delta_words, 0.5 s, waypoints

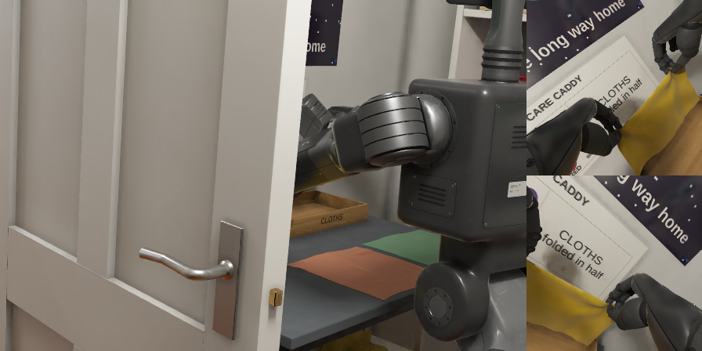R 191 341 2157, -36 86 36, -60 -51 62, 0, tips 17 45 122, 25 57 125, 5 53 124, -10 43 56, -22 42 51. L 55 349 2017, -23 86 45, 37 51 -78, 0, tips 16 -43 122, 24 -55 124, 6 -54 124, -10 -43 56, -22 -42 51. Base. Camera 537, 2 20 98, 100 -8 0

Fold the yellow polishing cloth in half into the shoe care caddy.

R left 18 down 26 away 39 tipaway 1 ccw 1 tipleft 1 open 1t500515493i497489496m500493496r500500500l501499501 L left 13 down 25 away 34 tipaway 2 ccw 1t501484493i498509496m500508496r500500500l500500500 B500500500
